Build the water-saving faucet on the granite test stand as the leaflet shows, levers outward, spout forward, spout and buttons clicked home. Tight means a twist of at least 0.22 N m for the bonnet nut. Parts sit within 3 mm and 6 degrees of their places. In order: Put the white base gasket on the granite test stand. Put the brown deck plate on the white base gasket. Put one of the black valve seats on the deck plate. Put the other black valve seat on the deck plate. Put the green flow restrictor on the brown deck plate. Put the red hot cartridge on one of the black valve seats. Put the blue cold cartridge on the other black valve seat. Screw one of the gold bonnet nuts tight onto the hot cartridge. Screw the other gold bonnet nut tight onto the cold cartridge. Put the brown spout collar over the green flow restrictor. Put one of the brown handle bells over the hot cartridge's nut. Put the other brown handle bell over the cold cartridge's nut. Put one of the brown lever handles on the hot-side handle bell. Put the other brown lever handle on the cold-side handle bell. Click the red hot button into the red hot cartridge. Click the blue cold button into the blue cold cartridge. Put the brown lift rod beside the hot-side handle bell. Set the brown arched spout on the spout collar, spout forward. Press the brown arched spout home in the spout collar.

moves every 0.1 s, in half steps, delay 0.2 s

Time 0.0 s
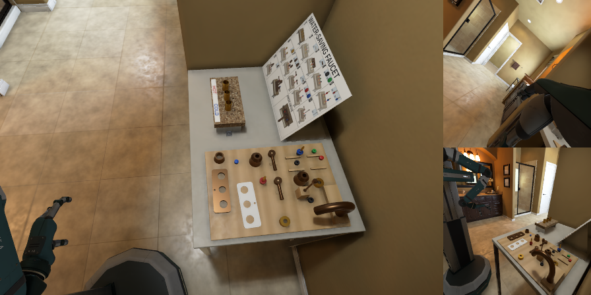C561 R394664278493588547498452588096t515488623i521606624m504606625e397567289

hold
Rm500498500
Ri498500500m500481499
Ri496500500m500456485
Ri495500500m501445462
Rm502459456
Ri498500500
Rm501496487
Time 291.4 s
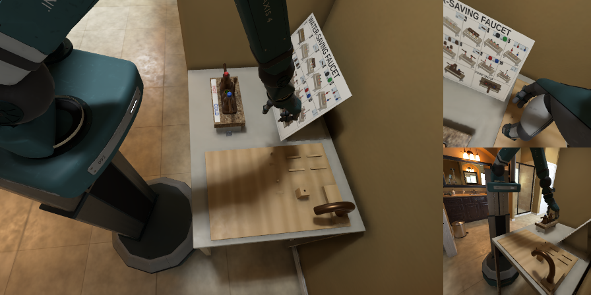C561 R547641354473593525594531486046t515516624i524578625m506578625e490508328

R543500429504538510500
R543500429504536510500
R543502429504536512500
R544502430504536512500
R543502429504536510500
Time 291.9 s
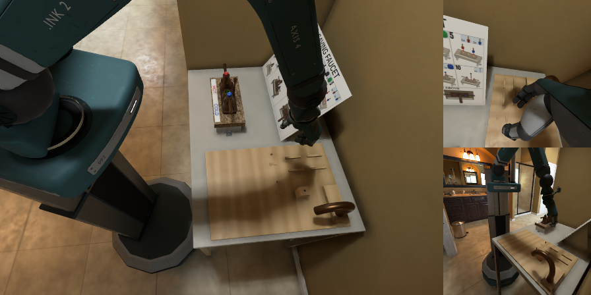C561 R558641337474589538580541457046t515516624i524578625m506578625e495512318

R543500427504538510500
R543500427504538510500
R543500427504538510500
R545502428504536510500
R546502426504536512500
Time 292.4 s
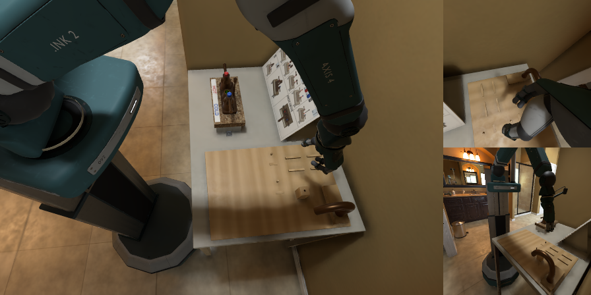C561 R570641320480585549557551436046t515516624i524578625m506578625e500518309

R544502425504536512500
R544506425504538510500
R546510426502538510500
R544518430502534510500
R539528438502530510500
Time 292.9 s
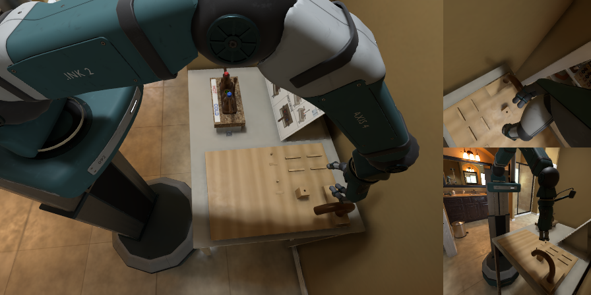C561 R583642299490581558524558422046t515516624i524578625m506578625e506534298

R528534453501522507500
R517536475501512503500
R508526490500506500500
R501514498
hold
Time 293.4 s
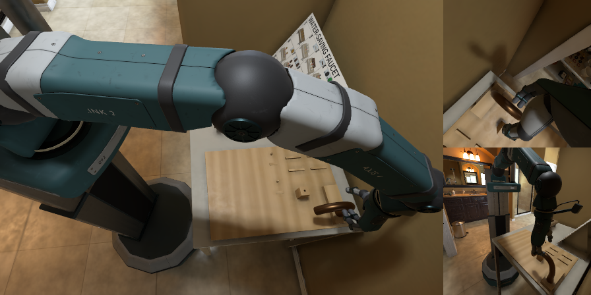C561 R591649287496580560505560420046t515516624i524578625m506578625e509552293

R500500500
hold
hold
hold
R498520499
R498540499500502500500
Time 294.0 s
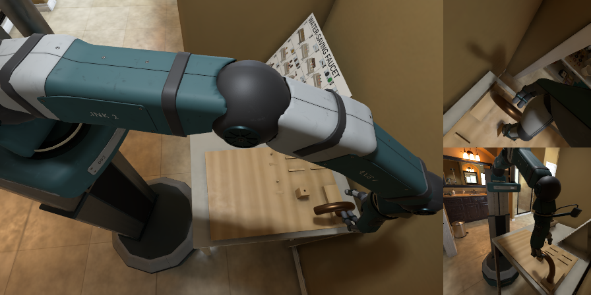C561 R591650287497580560504560420046t515516624i524578625m506578625e509552292

R498546499
R501536498
R500520500
R498508499
hold
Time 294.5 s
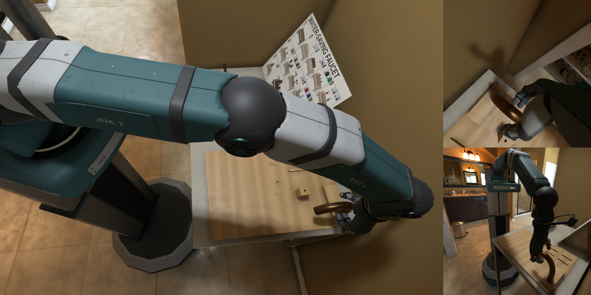C561 R591658287497580560503560420046t515516624i524578625m506578625e509559292

hold
Rt500506500i500496500m500496500
hold
Ri500496500m500496500
Rt500504500i500496500m500496500
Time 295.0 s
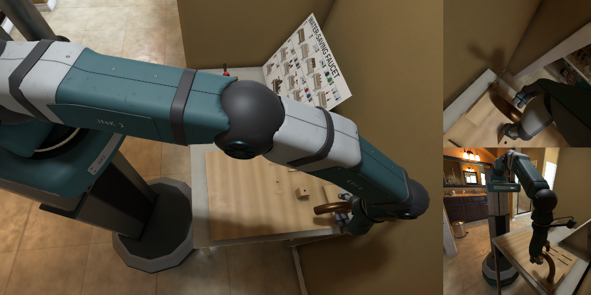C561 R591659287497580560503560420042t515519624i524576625m506576625e509559292

Rt500503500i500496500m500496500
Rt500503500i500496500m500496500
Rt500503500i500496500m500496500
Rt500504500i500496500m500496500
Rt500504500i500496500m500496500
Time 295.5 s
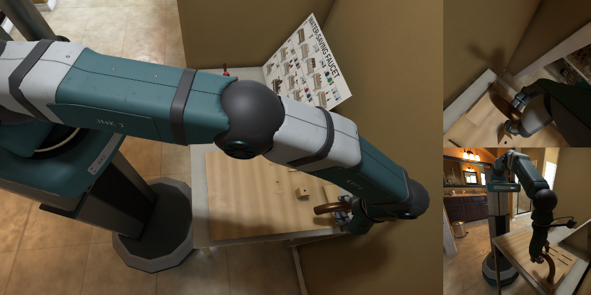C561 R591659287497580560503560420030t515525624i524570625m506570625e509559292

Rt500504500i500496500m500496500
Rt500499500i500496500m500501500
Rt500501500i500501500m500499500
Rt500509498i499498500m500496499
Rt501517495i499495498m500492497
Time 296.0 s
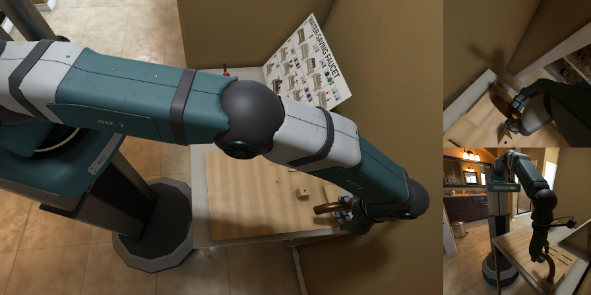C561 R591659287497580560503560420025t515526625i524565625m506567625e509559292

R500496500t502521493i499491497m500491496
R500476500t502519494
R498452504i499490498m499490497
R482436523500502500500
R459436546500504500500
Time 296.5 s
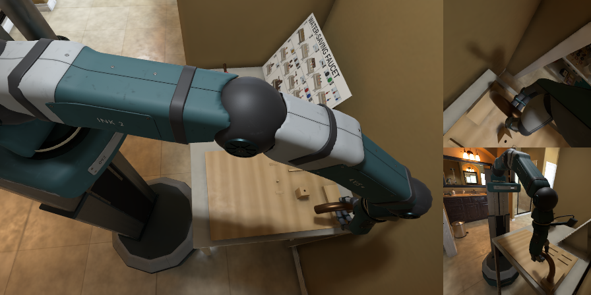C561 R591656287498580560503560420022t516530624i524566625m507567625e509558292

R443442565500506500500
R437448573500508500500
R431450577501508503500
R430450579501506503500
R429452581499506502500
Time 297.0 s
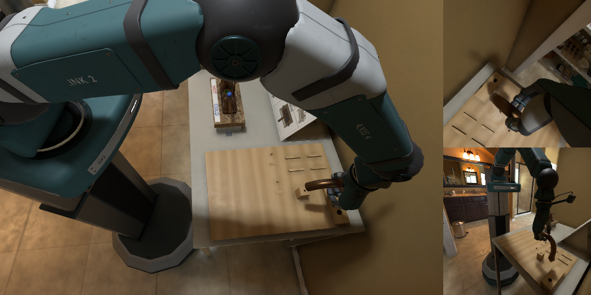C561 R579642301501580560500560420021t516530624i524565626m506566625e505531299

R429452583500506500500
R428454585
R431454584499502502500
R431454584501502503500
R431452584499502502500
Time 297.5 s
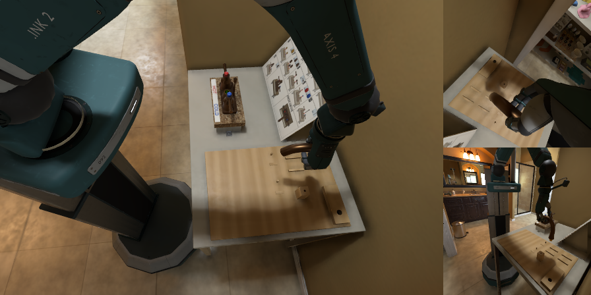C561 R561630322504580560496560420021t516530624i524565626m506566625e494510310

R429452583
R429452583
R431452584
R433452583500498500500t500517495i499490496
R431452582500496500500
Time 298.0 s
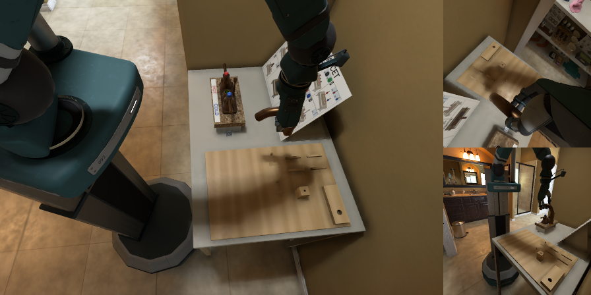C561 R542618344505580560494560420021t516530624i524565626m506566625e480496320

R431452584499494502500
R431452584499494502500
R432452585500494500500
R431454584500494500500
R431454584500492500500
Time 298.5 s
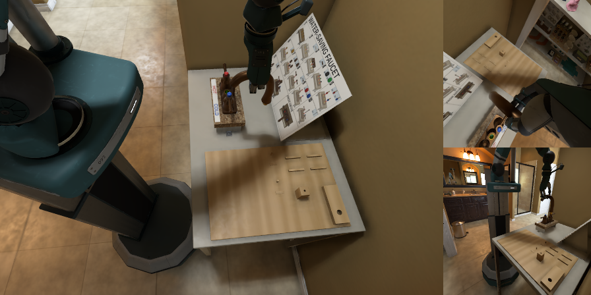C561 R524606365503580560497560420021t515529624i524565625m506566625e464487326

R429464587500492500500
R431480588500492500500
R437516580500494500500
R445554570500494500500
R460588550
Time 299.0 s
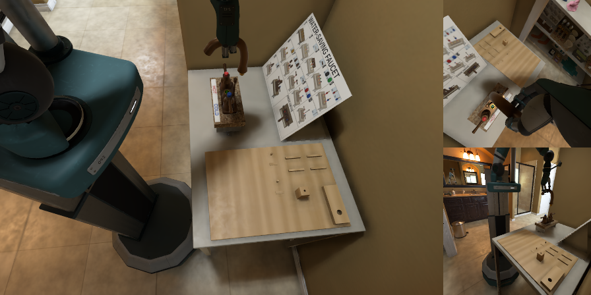C561 R504599388499580561502561420021t515529624i524565625m506566625e451483333

R475602533500496500500
R489602517
R494592508
R498570504
R500546500
